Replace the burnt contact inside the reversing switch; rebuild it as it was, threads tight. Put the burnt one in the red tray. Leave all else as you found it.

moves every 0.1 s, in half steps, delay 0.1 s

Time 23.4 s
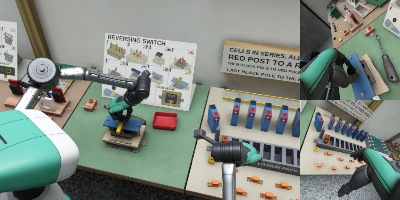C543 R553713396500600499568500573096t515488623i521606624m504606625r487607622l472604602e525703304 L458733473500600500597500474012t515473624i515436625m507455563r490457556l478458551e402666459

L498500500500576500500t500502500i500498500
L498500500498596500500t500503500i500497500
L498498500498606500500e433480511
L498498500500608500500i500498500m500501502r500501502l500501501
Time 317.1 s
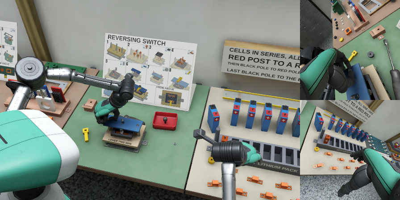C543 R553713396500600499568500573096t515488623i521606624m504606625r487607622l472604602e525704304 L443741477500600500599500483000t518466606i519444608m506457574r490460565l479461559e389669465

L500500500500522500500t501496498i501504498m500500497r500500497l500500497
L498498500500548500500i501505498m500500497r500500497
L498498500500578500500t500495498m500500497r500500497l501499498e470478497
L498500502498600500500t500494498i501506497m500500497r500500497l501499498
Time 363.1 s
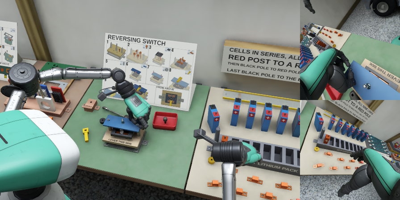C543 R553713396500600499568501573096t515488623i521606624m504606625r487607622l472604602e525704305 L474742469499600501421499561006t517468607i518438608m507458570r490459561l478461556e379679470

L500498498500408498500m500500502l500500503
L498498498500418498500m500500502r500500502
L499502496500426500500r500500502
L498502498500432500500r500500502e534410453
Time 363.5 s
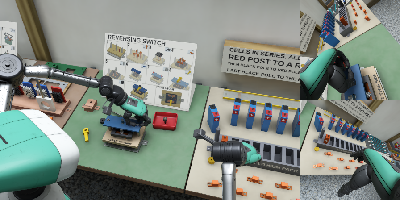C543 R553713396500600499568501573096t515488623i521606624m504606625r487607622l472604602e525704305 L474742469500600500400500502006t517468607i518438608m507457574r490459563l478461559e371666466

L498502498498436502500r500500502
L498502498498438502500e521470481
L498504498500438502500e514500500
L498508500500424502500e518524515
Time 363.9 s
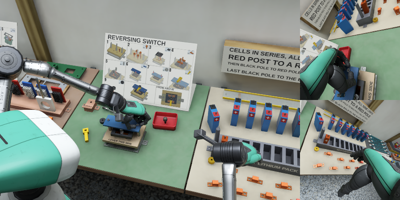C543 R553713396500600499568500573096t515488623i521606624m504606625r487607622l472604602e525704305 L474742468499600500409499458006t517468607i518438608m507457574r490459565l478461559e376653458

L498508500502404502500e533544524
L498508500502392502500e552560527
L498510500502386502500t501500500e577544511
L496508501500384502500e591520491
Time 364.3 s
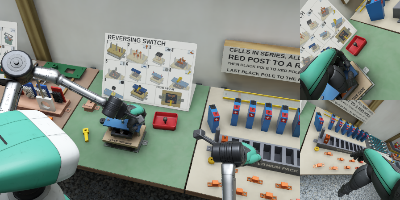C543 R553713396500600499568500573096t515488623i521606624m504606625r487607622l472604602e525704305 L474742468500600500447500416005t517468606i518439607m507457574r490459566l478461559e382660462

L496508501500384502500i500498501e599510476
L496508499499386504500i499498502e594516473
L496506497499386504500i499497502e585526473
L496506497498384502500t500501501
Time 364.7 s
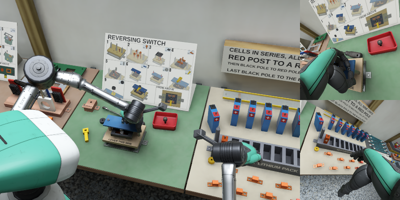C543 R553713396500600499568500573096t515488623i521606624m504606625r487607622l472604602e525704305 L473742468501600501534501406004t518467606i518439607m507457574r490459566l478461559e400663459

L498506498498386502500i499497502e567538476
L499504496498402502500
L499504494498422502500
L499504496496452501500t500501501i499497503e522516489
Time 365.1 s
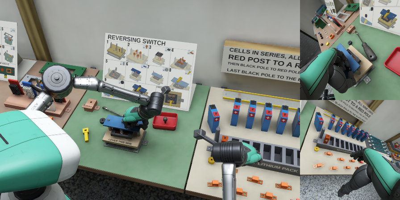C543 R553713396500600499568501573096t515488623i521606624m504606625r487607622l472604602e525704305 L473742468500600502585500447005t518468606i518438607m507457575r490459566l478461559e414670454

hold
hold
hold
Lt500498500i500501501
